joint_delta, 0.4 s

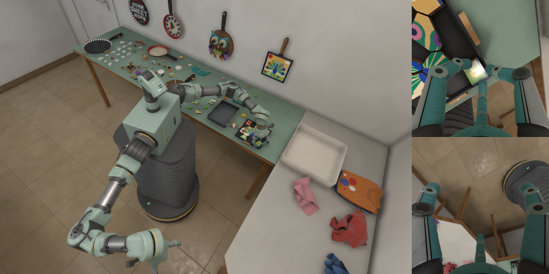R joints 152 93 -127 107 -149 153 24, 312 -539 204, 0 0 -100, -31 95 0, 142, tips 0 -82 147, 71 41 147, -71 41 147. L joints 77 45 -79 85 -132 92 -3, 605 284 34, 22 -8 -97, 94 -24 24, 34, tips 0 18 143, 26 -10 146, -27 -10 146. Torso joints 321. Base. Camera 475 -591 1128, -17 58 -80, 94 34 5

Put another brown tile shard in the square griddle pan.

Ri500500500m500500500 L497497500496499496500485t500503500i489503496m511503496 B500500500
